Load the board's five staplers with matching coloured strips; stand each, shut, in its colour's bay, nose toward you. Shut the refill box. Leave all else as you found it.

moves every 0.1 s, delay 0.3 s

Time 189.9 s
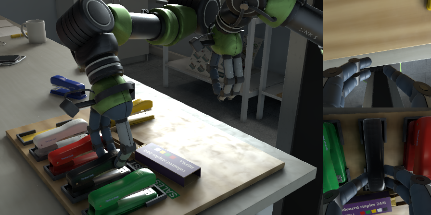C523 R477588397497600503436496577020t500480645i512517647m488516646e519538478 L533576447500600500462500593020t500519645i512482647m488482647e620552429

Rt500510497i500490497m500491497
Rt500499500i500499500m500499500
Rt500498500i500501500m500501500
Rt500498500i500503500m500503500
Rt500497500i500504500m500504500
Rt500492500i500511500m500511500
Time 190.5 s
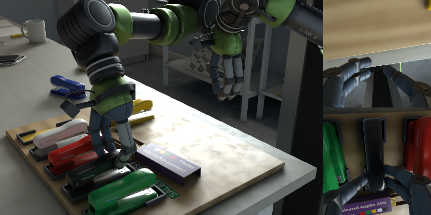C523 R477588397496600505436494577020t500479645i512517647m488516647e519537477 L533576447500600500462500593020t500519645i512482647m488482647e620552429

hold
Rt500496500i500507499
hold
Rm500501500
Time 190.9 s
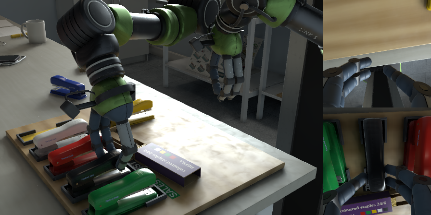C523 R477588396496600505436494577030t500474645i512522647m488521647e519537477 L533576447500600500462500593020t500519645i512482647m488482647e620552429

R500497501 L500500500500502501500
R500491501 L498500499500507502500
R499481503500501500500 L495500497500515506500
R497470506500502500500 L491501494500524510500
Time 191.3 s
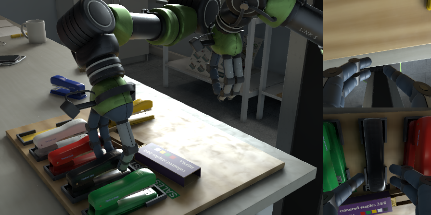C523 R477588397497600504436494577042t500470645i512529646m488529647e519537477 L533576447500600500462500593020t500519645i512482647m488482647e620552429

R490467515499504500500 L488501493499532514500
R480472528499508499500 L487502491497536518500
R470482541499512499500 L486502492495538522500
R464491549498515498500 L487503492493538525500
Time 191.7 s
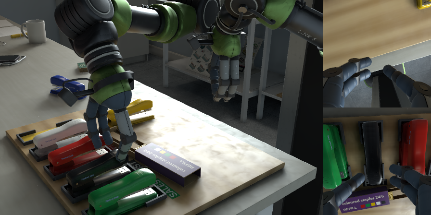C523 R477583397497600504437494577042t500470645i512529646m488529647e518537478 L531576446494600500476498597020t500519645i512482647m488482647e619552430

R462498553498516499500 L487503492490537526500
R461500554498516499500 L487502491487536527500
R464501551499515499500 L486502491484535527500
R467500546499514499500 L486503491481534526500
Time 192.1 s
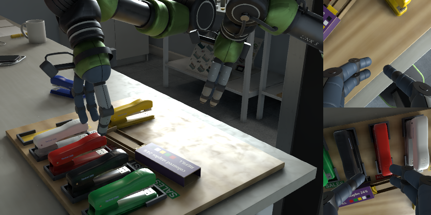C523 R468576408498600503446496584042t500470645i512529646m488529647e517540483 L526577442472596503518502598020t500519645i512482647m488482647e620552430

R474501538499511499500 L485503491478533523500
R480500528499509500500 L485503491475533519500
R488500518 L484502491472533515500
L483502491469533512500
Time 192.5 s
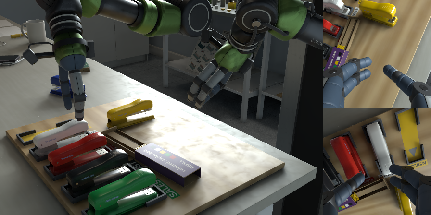C523 R455576427500600501464499593042t500470645i512529646m488529647e515542492 L520578439443582504553533578020t500519645i512482647m488482647e624551430

L482502491468532509500
R500499501 L482502490467532506500
L482502490466531503500
L482502490465531501500
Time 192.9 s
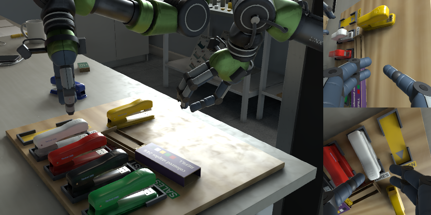C523 R450577432500600500469500595042t500470645i512529646m488529647e514543495 L515579436432573504566560545020t500519645i512482647m488482647e624551430

L482501490465531499500
L482501490466531497500
L482501490468532494500
L481501490469532489500
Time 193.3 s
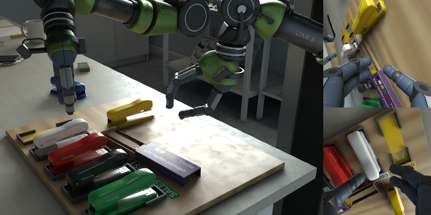C523 R450577432500600500469500595042t500470645i512529646m488529647e514543495 L507580432429571502570570487020t500519645i512482647m488482647e618552429

L481501490472533485500
L482500491474533480500
L483500491478533477500
L483500491481533474500
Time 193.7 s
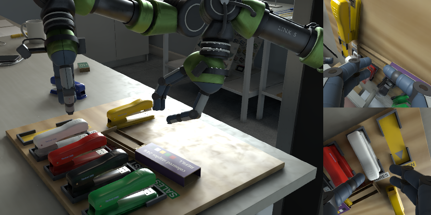C523 R450576432500600500469500595042t500470645i512529646m488529647e514543495 L501581428436577500561551439020t500519645i512482647m488482647e611552430

L483500491484533473500
L483500491487534473500
L482500491489536475500
L482500491491539477500
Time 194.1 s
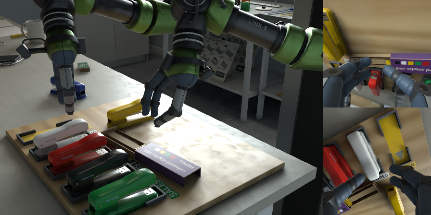C523 R450577432500600500469500595042t500470645i512529646m488529647e514543495 L496581426455589500544522413020t500519645i512482647m488482647e596550432

L482501491494541481500
L483501490496541485500
L486501491497536489500
L490501493498528493500
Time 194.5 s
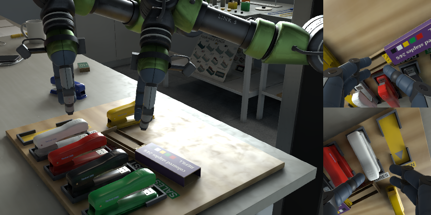C523 R450577432500600500469500595042t500470645i512529646m488529647e514543496 L489582422486599500502500400020t500519645i512482647m488482647e582546433

L494500495499518497500
L497499497
hold
hold
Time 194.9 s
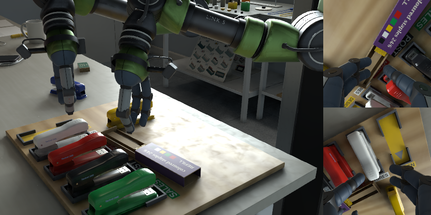C523 R450577432500600500469500595042t500470645i512529646m488529647e514543496 L485583420500600500464500407020t500519645i512482647m488482647e577544432

L501500500500500500500
hold
hold
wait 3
R501499499
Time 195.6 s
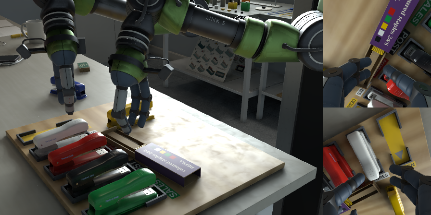C523 R450577432500600500469500595042t500470645i512529646m488529647e514543496 L484583419500600500459500409020t500519645i512482647m488482647e576544431

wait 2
L504503499500501500500
L506507499500503500500
L509513497500504500500
R502499500 L510517497500505500500
L509518497500504500500
L505516499
L502512500
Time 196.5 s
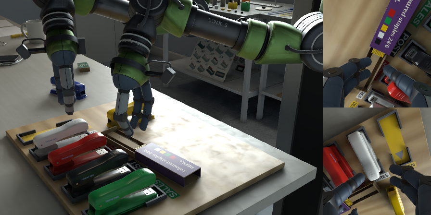C523 R450577432500600500469500595042t500470645i512529646m488529647e514543495 L485585419500600500457500410020t500519645i512482647m488482647e578545431

L501509500
L502506500
hold
hold
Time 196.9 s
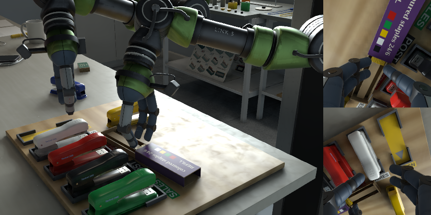C523 R450576432500600500469500595042t500470645i512529646m488529647e514543495 L487590418500600500454500411020t500519645i512482647m488482647e581546431

hold
Lt500496500i500505500m500505500
Lt500495500
Li500505500m500505500
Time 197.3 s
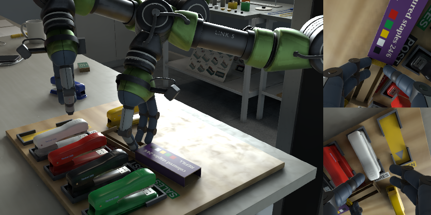C523 R450577432500600500469500595042t500470645i512529646m488529647e514543495 L488592418500600500454500411020t500519645i512482647m488482647e582546431

Lt500497499i500503499m500503499
Lt500494498i500506498m500505498
Lt500493498i500507498m500506498
Lt500492497i500508497
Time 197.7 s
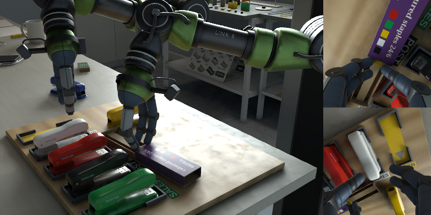C523 R450577432500600500469500595042t500470645i512529646m488529647e514543495 L488592418500600500454500411012t500515645i512485647m488486647e582546431

hold
Lt500494497i500507497
L501499500t500495498i500507498m500499500
L500498500t500496499i500507498
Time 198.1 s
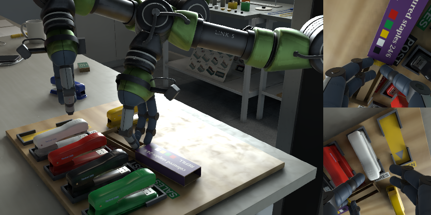C523 R450577432500600500469500595042t500470645i512529646m488529647e514543495 L487592418500600500454500411007t500513645i512485647m488492645e582546431

L499498503500502500500
L496499505500504500500
L494499508500506500500i500506498
L492499510500507500500t500499499i500504498m500498501
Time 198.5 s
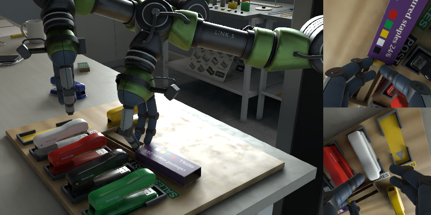C523 R450577432500600500469500595042t500470645i512529646m488529647e514543495 L487592418500600500454500411007t500513645i512485647m488492645e581546431

L492499510500506500500
L493500509500506501500
hold
hold
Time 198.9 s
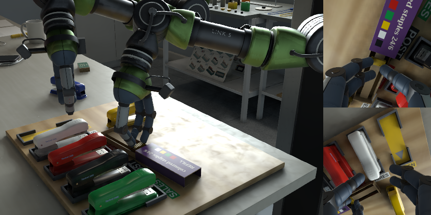C523 R450577432500600500469500595042t500470645i512529646m488529647e514543495 L485592421500600500448500415008t500513645i512485647m488491645e580546431

Lt500497499i500504499
hold
hold
Lt500498500
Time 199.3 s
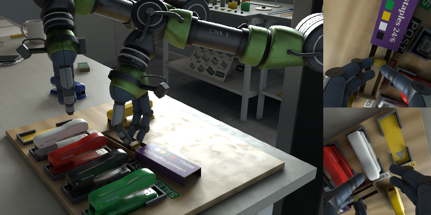C523 R450577432500600500469500595042t500470645i512529646m488529647e514543495 L483592422500600500444500417009t500514645i512486647m488490646e579545432

Lt500501500i500501499m500496500
L501499500t500504501i500497500m500493501
Lt500505501i500496500m500493501
hold
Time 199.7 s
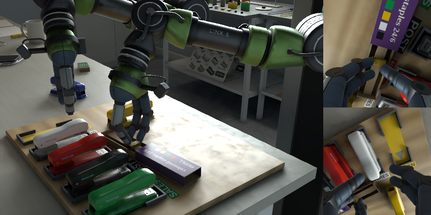C523 R450577432500600500469500595042t500470645i512529646m488529647e514543495 L483592423500600500444499417009t500514645i512486647m488490646e579545432

hold
Lt500501500
Lm500499500
hold
hold
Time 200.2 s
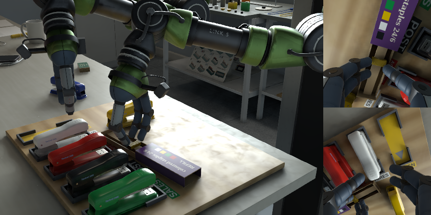C523 R450577432500600500469500595042t500470645i512529646m488529647e514543495 L483592423500600500444499417019t500519646i512482647m488482647e579545432

L501497500
L501494500
L501488500
L501483500
L501481500
L501482500
L501487500
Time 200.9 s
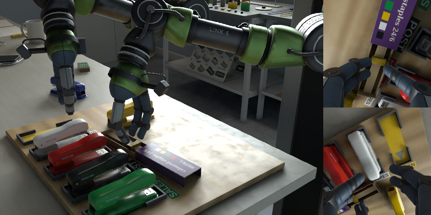C523 R450577432500600500469500595042t500470645i512529646m488529647e514543495 L483591423500600500444499417019t500519646i512482647m488482647e579545432

hold
hold
hold
hold
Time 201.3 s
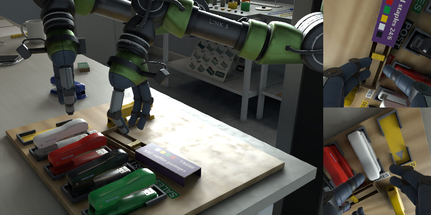C523 R450577432500600500469500595042t500470645i512529646m488529647e514543495 L483584422499600500444499417019t500519646i512482647m488482647e578545432

R506499504500499501500 L505496496
R513500508500498501500 L508492491
R524500516500496502500 L514485483501500499500
R533500523499494503500 L518480478
R543500530499491504500 L518481478
